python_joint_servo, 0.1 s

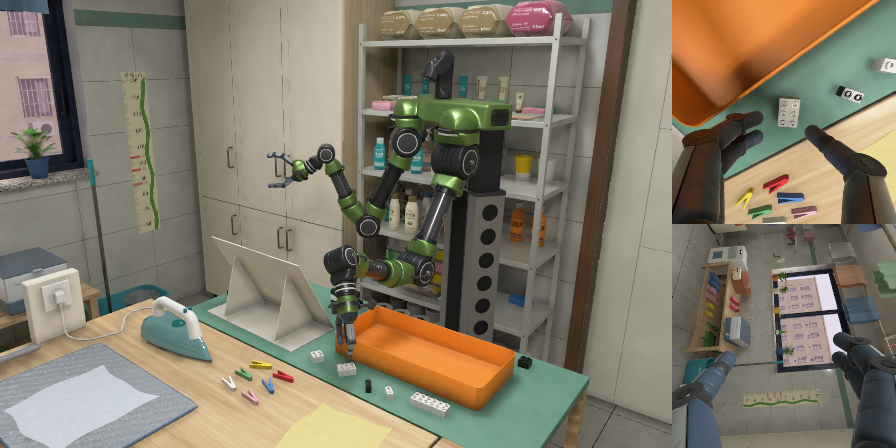R joints 14 17 139 0 -106 0, 608 -353 405, 97 -24 0, 0 0 100, 106, tips 0 -63 146, 12 61 147, -12 61 147. L joints 29 24 92 -33 -92 -129, 531 534 83, -1 -1 -100, 4 100 -1, 45, tips 0 32 145, 12 -30 147, -12 -30 146. Torso joints 562. Base. Camera 889 1830 840, -23 -93 -29, -97 25 0
right.servo_j([0.249, 0.299, 2.432, 0.002, -1.853, -0.001])
right.gripper.move(0.106)
right.move_thumb(0.000, -0.063, 0.146)
right.move_index(0.012, 0.061, 0.147)
right.move_middle(-0.012, 0.061, 0.147)
left.servo_j([0.499, 0.410, 1.605, -0.579, -1.613, -2.255])
left.gripper.move(0.045)
left.move_thumb(0.000, 0.032, 0.145)
left.move_index(0.012, -0.030, 0.147)
left.move_middle(-0.012, -0.030, 0.146)
torso.move(0.562)
base.move(0.000, 0.000, 0.000)

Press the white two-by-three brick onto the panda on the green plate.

left.servo_j([0.508, 0.399, 1.522, -0.587, -1.529, -2.194])
left.move_index(0.012, -0.030, 0.146)
base.move(0.000, 0.000, -0.001)
